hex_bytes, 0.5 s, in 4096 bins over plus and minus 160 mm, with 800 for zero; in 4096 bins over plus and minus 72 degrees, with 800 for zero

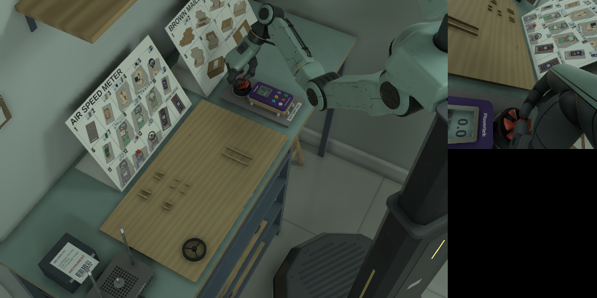R 44 1450 1345, 1 100 0, -86 0 -51, 0, tips 23 41 129, 25 67 131, 8 54 76, -13 52 67. Base. Camera 2288, -1 81 59, 100 1 0

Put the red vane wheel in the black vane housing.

8048038607FA7EE7FEFFC800800800800800800800800800800800800800800800
